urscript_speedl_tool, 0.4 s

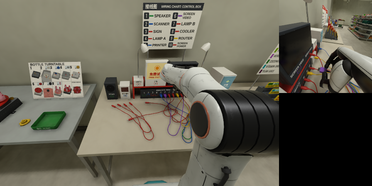R 308 472 648, 6 88 48, 100 -2 -9, 6, tips 24 46 154, 26 83 157, 9 64 89, -15 60 80, -31 59 73. Base. Head -3 37. Camera 622, 0 60 80, 100 0 0

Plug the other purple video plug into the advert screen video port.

speedl(in_tool([0.102, -0.051, 0.077, 0.08, 0.05, -0.12]), a=5)
rq_move(255)
set_thumb([0.000, 0.000, 0.000])
set_index([0.000, 0.000, 0.000])
set_middle([0.000, 0.000, 0.000])
set_ring([0.001, 0.003, -0.002])
set_little([0.000, 0.000, 0.000])
set_base([0.000, 0.000, 0.000])
set_head([0.00, 0.00])
